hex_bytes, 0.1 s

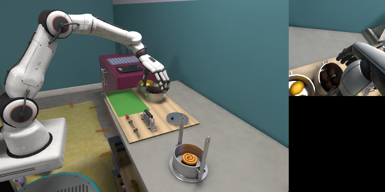R 65 421 969, 0 100 0, 88 0 -48, 121, tips 21 -5 176, 30 138 178, 6 138 178, -18 139 172, -39 138 150. Base. Camera 508, 0 45 89, 100 0 0

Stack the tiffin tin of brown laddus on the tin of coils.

7FE80084B8008008001CA800800800800800800800800800800800800800800800800800800
